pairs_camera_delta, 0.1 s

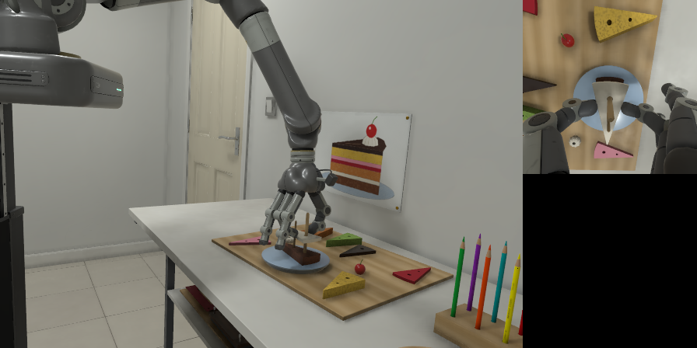R 100 147 938, 0 100 4, -81 3 -59, 36, tips 0 -32 159, 30 95 176, 0 28 160, -30 95 177. Base. Camera 365, 6 -99 -15

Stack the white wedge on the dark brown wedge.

position x=+0 y=+5 z=+1 rotation rx=+0.0 ry=+0.0 rz=+0.1 grip=-15 thumb thumb_x=+0 thumb_y=+13 thumb_z=-6 index index_x=+0 index_y=+0 index_z=+0 middle middle_x=+0 middle_y=-21 middle_z=-10 ring ring_x=+0 ring_y=+0 ring_z=+0 | base forward=+0 left=+0 turn_left=+0.0
